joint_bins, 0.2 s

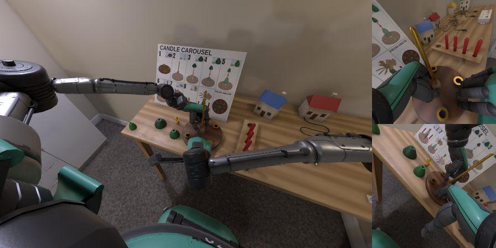R joints 91 9 -107 122 35 -86 104, 331 106 30, 3 0 -100, 96 29 3, 96, tips 15 -12 123, 21 106 124, 4 106 125, -13 107 122, -28 104 102. L joints 100 61 -113 108 111 -31 -2, 464 119 47, -26 -31 -91, -77 64 0, 11, tips 16 -28 124, 15 -65 126, 6 -43 70, -10 -40 62, -21 -39 56. Torso joints 226. Base. Head 23 42. Camera 137 32 473, 58 29 -76, 38 -92 -6

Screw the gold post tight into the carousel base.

128 128 128 128 128 128 128 255 128 128 128 128 128 128 128 128 128 128 128 128 128 128 128 108 108 155 91 170 77 45 0 128 128 128 128 129 128 128 128 127 128 128 127 128 128 128 128 128 128 128 128 128
